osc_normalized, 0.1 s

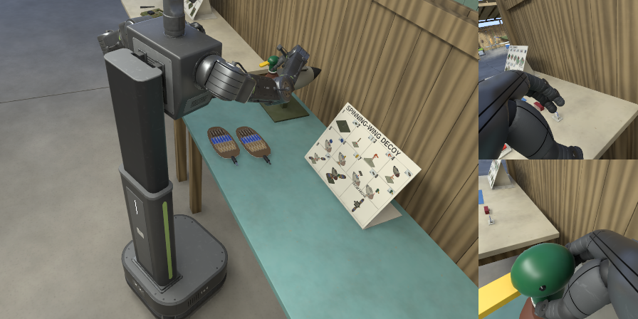R 661 55 1051, -23 57 -79, 92 38 1, 30, tips 13 12 105, 21 55 105, 6 55 105, -9 36 47, -18 35 43. L 545 429 1086, 58 -22 -79, -66 -69 -29, 50, tips 12 -7 104, 20 -70 105, 6 -70 105, -8 -34 55, -18 -33 50. Base. Camera -621 -886 1888, 56 48 -67, 70 -71 8

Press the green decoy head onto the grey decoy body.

[-0.001, -0.002, -0.013, -0.007, 0.003, 0.000, 0.62, 0.000, 0.000, 0.000, 0.000, 0.000, 0.000, 0.000, 0.000, 0.000, 0.000, 0.000, 0.000, 0.000, 0.000, 0.000, -0.002, 0.000, 0.001, 0.000, 0.000, 0.000, -0.24, 0.000, 0.000, 0.000, 0.000, 0.000, 0.000, 0.000, 0.000, 0.000, 0.000, 0.000, 0.000, 0.000, 0.000, 0.000, 0.000, 0.000, 0.000]
